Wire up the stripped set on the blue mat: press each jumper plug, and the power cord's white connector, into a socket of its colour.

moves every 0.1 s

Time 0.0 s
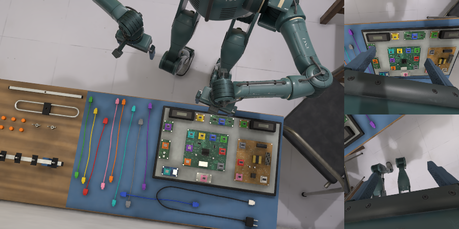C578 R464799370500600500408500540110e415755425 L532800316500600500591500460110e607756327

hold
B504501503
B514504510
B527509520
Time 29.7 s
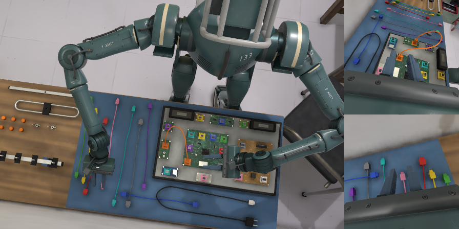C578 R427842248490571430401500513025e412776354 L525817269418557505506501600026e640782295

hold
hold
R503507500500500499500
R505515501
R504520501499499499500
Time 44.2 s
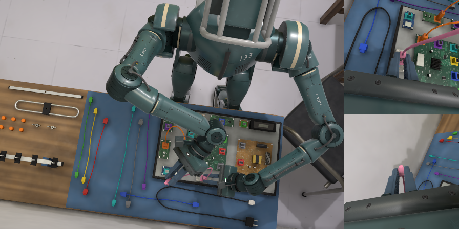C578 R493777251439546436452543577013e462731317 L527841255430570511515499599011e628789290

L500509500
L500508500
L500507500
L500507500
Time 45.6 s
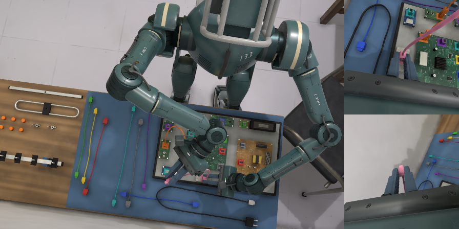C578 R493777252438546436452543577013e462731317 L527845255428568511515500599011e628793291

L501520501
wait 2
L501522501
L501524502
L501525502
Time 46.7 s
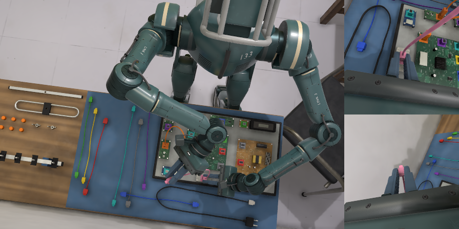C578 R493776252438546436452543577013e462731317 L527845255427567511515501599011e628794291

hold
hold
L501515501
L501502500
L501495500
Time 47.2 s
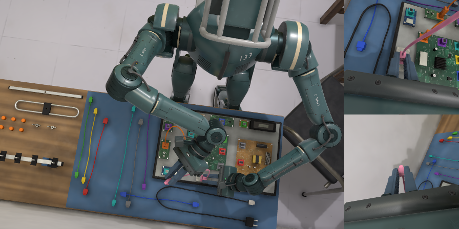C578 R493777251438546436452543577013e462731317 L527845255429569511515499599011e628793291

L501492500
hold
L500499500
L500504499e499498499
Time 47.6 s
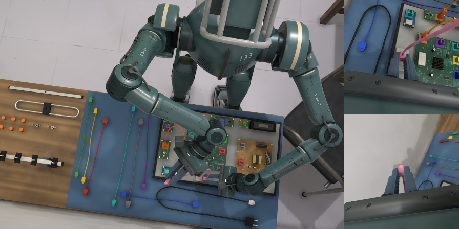C578 R493777251439546436452543577013e462731317 L527843255429570511515499599011e628792291

L500506500
L500507500
L500507500
L500508500
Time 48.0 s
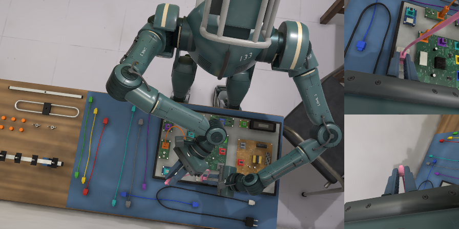C578 R493777251439546436452543577013e462731318 L527845255429570511515499599011e628792291

L501509500
L501512500
L501514500
L502515500
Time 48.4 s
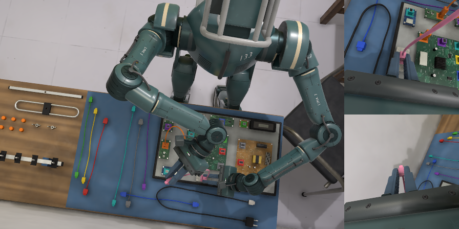C578 R493776252438546436452543577013e462731317 L527845255428569511515500599011e628793291

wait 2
L501517500
L502519501
L502520501
hold
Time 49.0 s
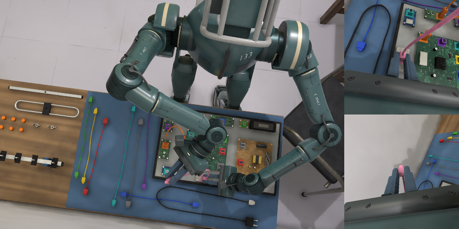C578 R493777252438546436452543577013e462731317 L527845255427568511515500599011e628793291

hold
L502522501
L502524501
L502525501
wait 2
L502527501
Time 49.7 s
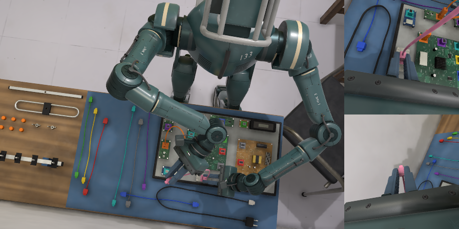C578 R493776252438546436452543577013e462731317 L527845255427567511515500599011e628794291

L502529501
L502530501
hold
hold
L502515501
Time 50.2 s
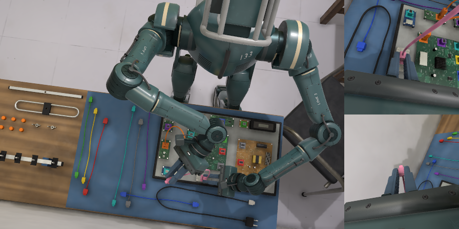C578 R493776252438546436452543576013e462731317 L527845255426567511515500599011e628794291

L501502500
L500496501
L499492501
hold
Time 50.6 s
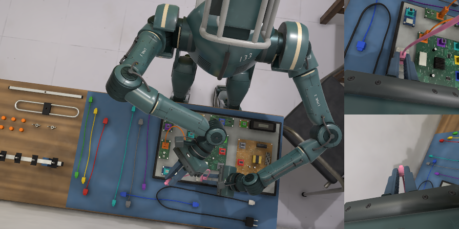C578 R493777251438546436452543577013e462731318 L527844255430570511515499599011e628792291

L500499500
L500504500
L500506500
L500507500
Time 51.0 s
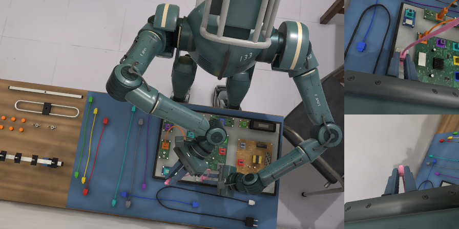C578 R493777251438546436452543577013e462731318 L527844256429570511515499599011e628792291

L500508500
L500508500
L500509501
L500512501
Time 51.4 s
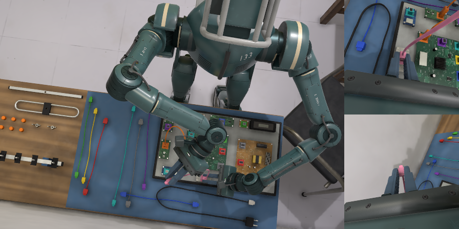C578 R493777251438546436452543577013e462731317 L527845256429569511515500599011e628793291

L500514501
L500515501
hold
hold
L500517501e496503499
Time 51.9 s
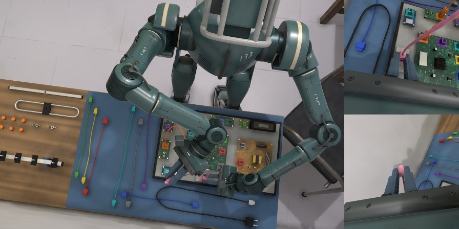C578 R493777252438546436452543577013e462731317 L527845256428569511515500599011e628794291

L500519501e496502499
L500520501
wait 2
L500522501
L500524501
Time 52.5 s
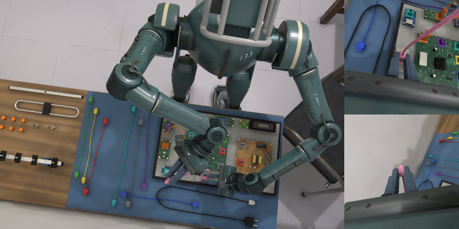C578 R493776252438546436452543577013e462731317 L527845256427568511515500599011e628793291

L501525501
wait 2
L500527502
L501529502
L501530502
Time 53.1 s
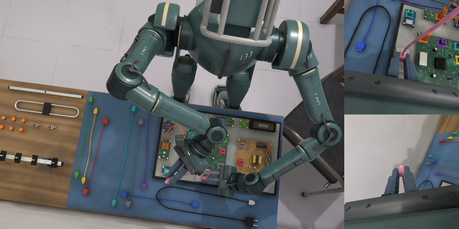C578 R493776252438546436452543576013e462731317 L527845256427567511515501599011e628794291

hold
hold
L501515501
L501502500
L500495500
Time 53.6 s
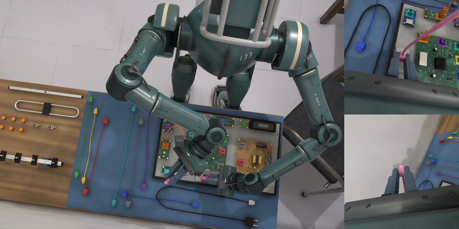C578 R493777252438546436452543577013e462731317 L527845256428568511515500599011e628793291

L500492500
hold
L500500500
L500504499
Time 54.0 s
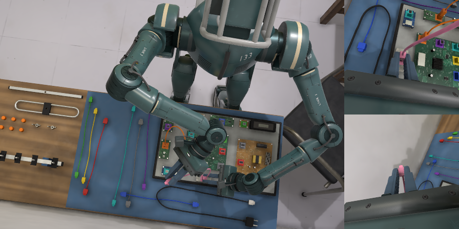C578 R493777251439546436452543577013e462731318 L527843256430570511515499599011e628791291

L500506500
L500507500
L500508500
L500508500
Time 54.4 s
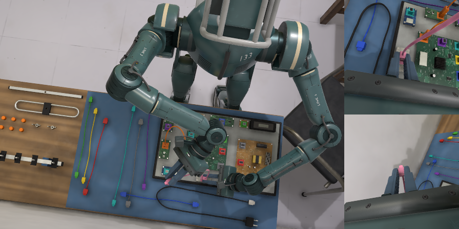C578 R493777251438546436452543577013e462731317 L527845255429570511515500599011e628792291

L501509501
L501512501
L501514501
L501515501
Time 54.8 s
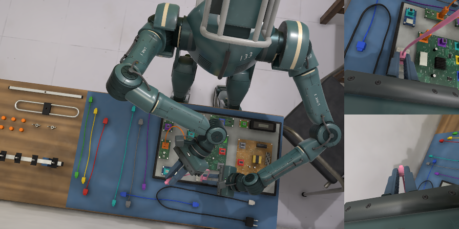C578 R493777252438546436452543577013e462731317 L527845255428569511515500599011e628793291

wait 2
L501517501
L501519501
L501520501
hold
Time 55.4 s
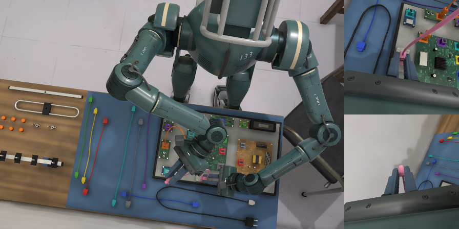C578 R493777252438546436452543577013e462731317 L527845255427568511515500599011e628794291

hold
L501522501
L501524502
L501525502
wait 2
L501527502
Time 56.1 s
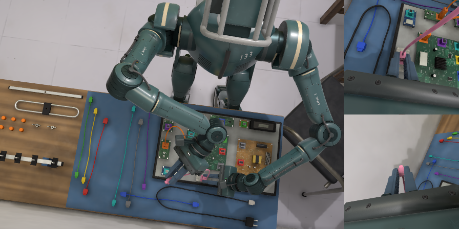C578 R493776252438546436452543577013e462731317 L527845255427567511515500599011e628794291

L501529502
L501530502
hold
hold
L501515501e496497497
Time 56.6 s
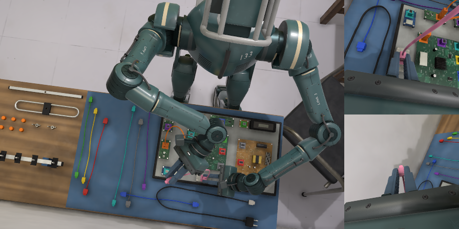C578 R493776252438546436452543576013e462731317 L527845255426567511515501599011e628795292

L500503500e497491496
L500500500e498492497
Le499496499
hold
